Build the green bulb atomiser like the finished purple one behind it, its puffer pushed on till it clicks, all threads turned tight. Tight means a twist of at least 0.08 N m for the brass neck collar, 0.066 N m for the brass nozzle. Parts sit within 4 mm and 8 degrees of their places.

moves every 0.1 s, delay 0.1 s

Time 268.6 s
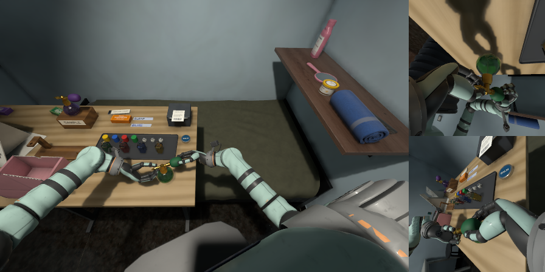C551 R477638336408494461465557575028t514516605i517557605m504557605e566623273 L456637327594500535479419555005t514468603i519451604m505452604e397591256 E476548

L500499498547500518500t500483493e488516462
L500499498550500519500t499485494i499506498m501505498
L500499498551500519500t498487495i499505499m501504499
L501499498551500519500t498489496i499503499m501503499
L501499498551499519500t497491497i499503499m500503499
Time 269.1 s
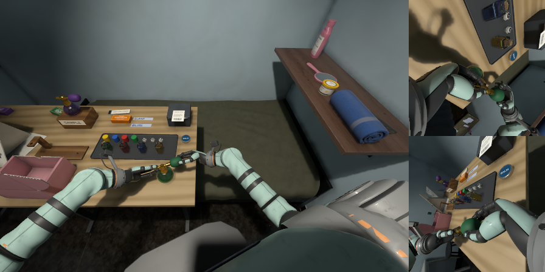C551 R477638336408494461465557575028t514516605i517557605m504557605e566623273 L456637327594500534511406469004t515468604i520451605m505452604e392600238 E476548

L501499498549499518500t497494498i499502499m500502499
L501499499545500516500t498496498i500502499m500501499e533529471
L501500500540500515500t499497499e556537473
L500500499532498512500t499496499e566535478
L500500498518498506500t500492498i499504499m500503499
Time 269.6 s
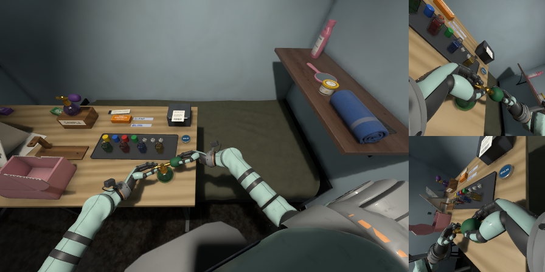C551 R477638336408494461465557575028t514516605i517557605m504557605e566623273 L456637327594501534532466412006t513469604i520450605m505452604e408616220 E476548

Lt500490497i499505499m500504499
Lt500493497i499504499m500502499
Lt500495498i499503499
Lt499496499i499502500m500501500
Lt499497499i500502499
